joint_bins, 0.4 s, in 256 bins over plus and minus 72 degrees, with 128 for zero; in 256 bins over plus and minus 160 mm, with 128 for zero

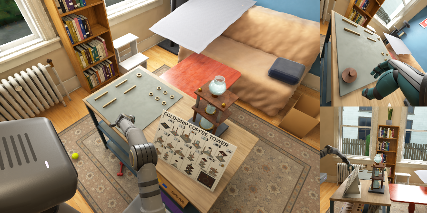R joints -49 56 19 68 -57 35 65, 376 515 125, -1 -1 -100, 85 53 -1, 40, tips 13 13 105, 18 65 105, 3 66 105. Torso joints 585. Base. Camera 0 -63 1063, 49 44 -75, 66 -75 -1

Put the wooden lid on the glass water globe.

122 146 129 104 129 133 123 126 128 128 128 128 128 128 128 128 128 128 128 128 128
